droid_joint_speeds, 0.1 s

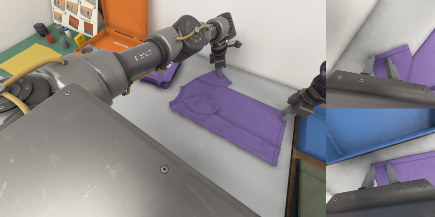R joints 90 7 -123 42 -67 24 37, 674 -217 14, 0 0 -100, -100 -5 0, 32. L joints 84 -2 -129 19 -45 42 -106, 747 132 17, 17 -30 -94, -87 -50 0, 32. Torso joints 696. Base. Camera 103 40 576, 42 31 -86, 59 -81 0

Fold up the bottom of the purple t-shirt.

[0.04, 0.19, 0.18, 0.40, -0.02, -0.26, 0.15, 0.80, 0.04, 0.14, 0.71, 0.26, -0.49, -0.59, -0.49, 0.80, 0.001, 0.000, 0.000, 0.00]
